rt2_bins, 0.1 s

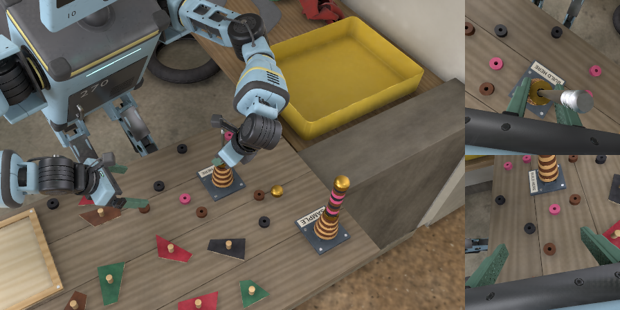R 451 -159 117, 12 70 -71, 99 -16 0, 110. L 531 67 120, -53 -9 -84, -19 98 2, 35. Base. Camera 1081 -413 1033, -46 43 -78, 67 74 1

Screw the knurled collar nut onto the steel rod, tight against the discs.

0 128 128 128 128 128 128 0 128 129 128 128 129 93 198 128 128 128
